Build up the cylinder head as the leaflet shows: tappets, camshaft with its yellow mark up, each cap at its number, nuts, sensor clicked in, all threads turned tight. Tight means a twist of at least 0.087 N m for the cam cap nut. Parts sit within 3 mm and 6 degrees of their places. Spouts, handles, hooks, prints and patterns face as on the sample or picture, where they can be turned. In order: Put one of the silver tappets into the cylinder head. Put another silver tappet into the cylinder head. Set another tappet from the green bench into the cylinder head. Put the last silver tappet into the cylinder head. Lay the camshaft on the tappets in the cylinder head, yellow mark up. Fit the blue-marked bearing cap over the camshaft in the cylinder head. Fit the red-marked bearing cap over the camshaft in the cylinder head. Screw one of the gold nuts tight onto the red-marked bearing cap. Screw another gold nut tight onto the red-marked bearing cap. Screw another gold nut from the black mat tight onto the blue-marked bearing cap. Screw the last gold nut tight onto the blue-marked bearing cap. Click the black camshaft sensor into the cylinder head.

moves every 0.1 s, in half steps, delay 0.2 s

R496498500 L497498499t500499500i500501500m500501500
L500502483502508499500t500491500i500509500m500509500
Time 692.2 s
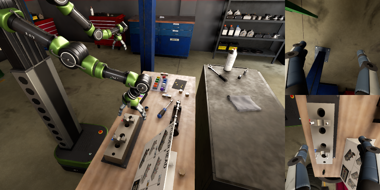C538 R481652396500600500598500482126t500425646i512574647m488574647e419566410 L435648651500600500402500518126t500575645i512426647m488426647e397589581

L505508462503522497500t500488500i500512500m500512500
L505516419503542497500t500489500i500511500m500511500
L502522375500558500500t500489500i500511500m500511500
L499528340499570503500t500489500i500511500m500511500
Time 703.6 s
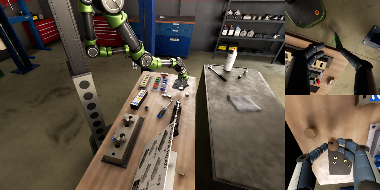C538 R581685506499600500406499535021t500481645i512520646m488519646e497598468 L480673583500600500504500600041t500530646i512471647m488471647e398608537

hold
hold
R495488476500510500500
R493480449500522500500
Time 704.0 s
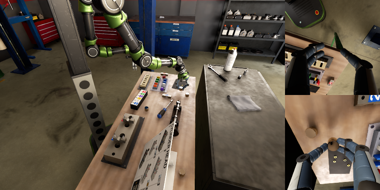C538 R581684506499600500406499535021t500481645i512520647m488518646e497598468 L480673583500600500504500600041t500530646i512471647m488471647e398608537

R487466411500540500500
R484456380500552500500
R481448355500562500500
R479444343500568500500
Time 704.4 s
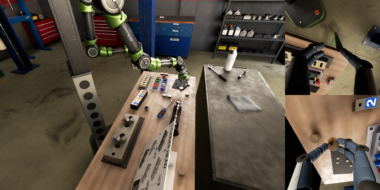C538 R580680495499600500414499550021t500481645i512520647m488518646e493602462 L480673583500600500504500600041t500530646i512471647m488471647e398608537

R471444340500572500500
R463446341498576501500
R447450345498580501500
R431454349498582501500
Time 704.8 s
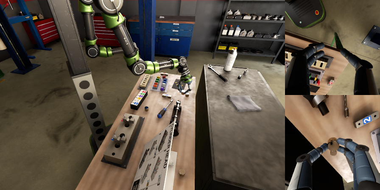C538 R577672470500600501439499579021t500481645i512520647m488518646e486605453 L480673583500600500504500600041t500530646i512471647m488471647e398608537

R411462356498584501500
R395468365498584501500
R379476375498584501500
R368482385498584501500
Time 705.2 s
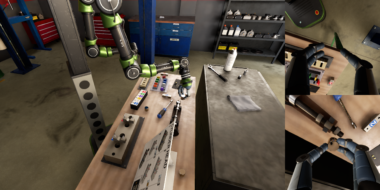C538 R567666450500600502474499596021t500481645i512520647m488518646e476608447 L480673583500600500504500600041t500530646i512471647m488471647e398608537

R360488397498584501500
R353494406499580503500
R351496412499572503500
R352498411499564503500
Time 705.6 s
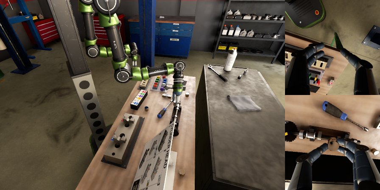C538 R547663431501600501519498598021t500481645i512520647m488518646e462609444 L480673583500600500504500600041t500530646i512471647m488471647e398608537

R352498411499560503500
R352500409499560503500
R348500410499564503500
R344500412499570503500
